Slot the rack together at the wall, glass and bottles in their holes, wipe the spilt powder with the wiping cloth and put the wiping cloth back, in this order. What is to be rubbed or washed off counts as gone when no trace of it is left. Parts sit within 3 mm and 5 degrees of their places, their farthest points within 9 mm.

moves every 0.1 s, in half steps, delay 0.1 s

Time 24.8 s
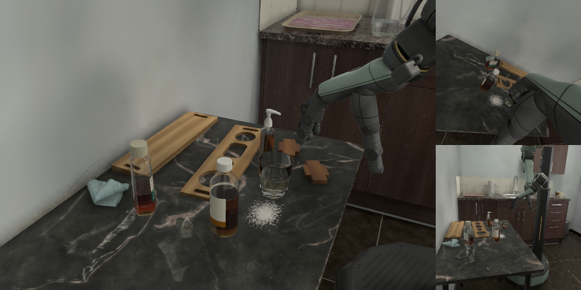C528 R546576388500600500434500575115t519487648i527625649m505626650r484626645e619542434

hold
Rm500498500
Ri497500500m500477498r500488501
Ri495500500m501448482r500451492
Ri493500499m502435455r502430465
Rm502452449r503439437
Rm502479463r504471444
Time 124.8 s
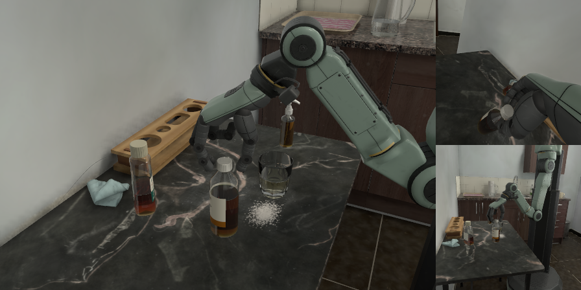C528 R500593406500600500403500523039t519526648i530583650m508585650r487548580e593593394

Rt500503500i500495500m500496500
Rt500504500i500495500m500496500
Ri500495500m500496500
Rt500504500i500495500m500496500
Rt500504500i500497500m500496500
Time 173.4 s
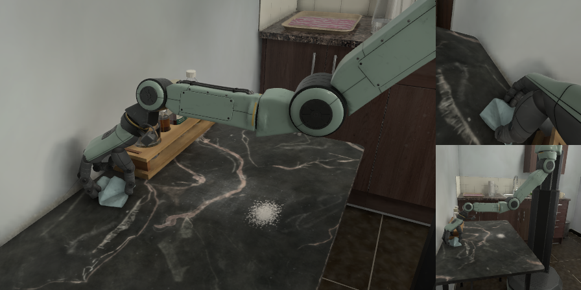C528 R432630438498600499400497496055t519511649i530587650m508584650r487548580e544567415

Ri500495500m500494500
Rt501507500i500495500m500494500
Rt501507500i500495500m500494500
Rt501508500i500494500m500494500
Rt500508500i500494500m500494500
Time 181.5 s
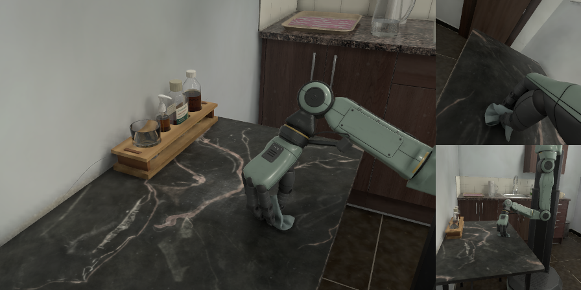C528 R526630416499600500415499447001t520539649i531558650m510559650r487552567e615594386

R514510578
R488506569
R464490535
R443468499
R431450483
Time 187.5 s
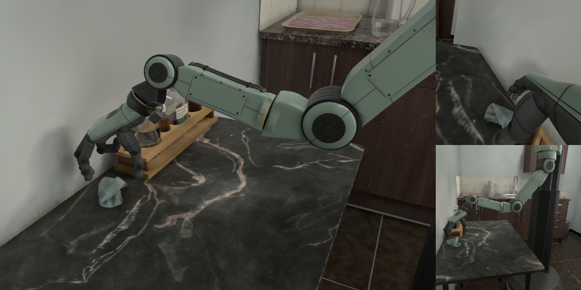C528 R443612432496600500400496497090t519501649i530610650m508611650r487548580e554576410

R569456459
R566458462
R552466470
R537478481
R520488489
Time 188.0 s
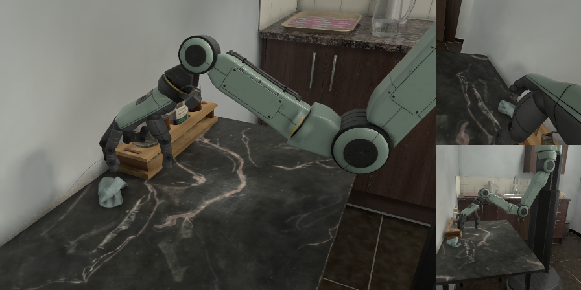C528 R458602423496600500400496497090t519501649i530610650m508611650r487548580e564583405

R507496496
R501500499
hold
hold
hold
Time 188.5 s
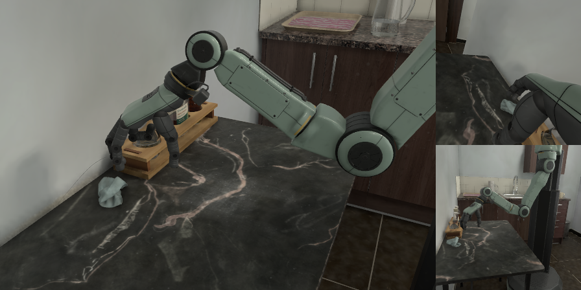C528 R460601422497600499400497497090t519501649i530610650m508611650r487548580e565583405

hold
hold
hold
hold
hold
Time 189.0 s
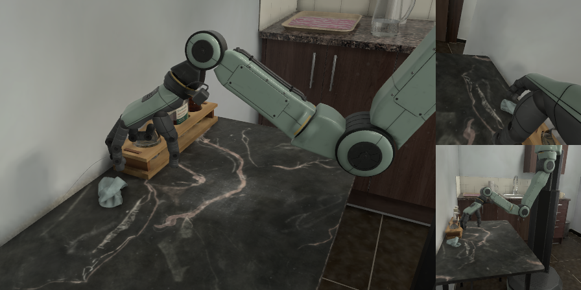C528 R460601422497600499400497497090t519501649i530610650m508611650r487548580e565583405

hold
hold
hold
hold
hold
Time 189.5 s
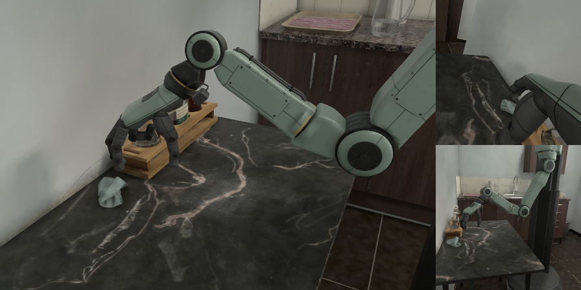C528 R460601422497600499400497497090t519501649i530610650m508611650r487548580e565583405

done
